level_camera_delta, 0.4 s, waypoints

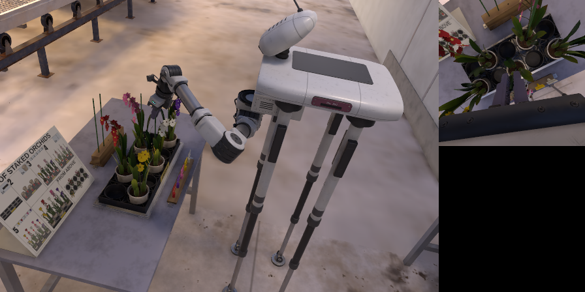R -174 778 1182, -29 95 14, 44 0 90, 9. Base. Camera 1107, 8 61 79, 99 -13 0

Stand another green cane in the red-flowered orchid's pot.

R500497500500500500517
